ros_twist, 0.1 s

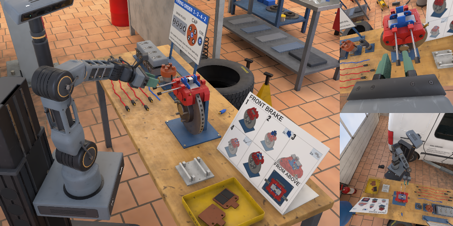R 302 350 310, 77 42 -49, 48 -88 -1, 30. Base. Camera 477 -884 1034, -7 81 -58, 100 8 -1

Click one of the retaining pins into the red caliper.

twist: {linear: {x: -0.001, y: 0.009, z: -0.069}, angular: {x: 0.00, y: 0.00, z: 0.00}}
gripper: {position: 0.030}
cmd_vel: {linear: {x: 0.000, y: 0.000}, angular: {z: 0.00}}
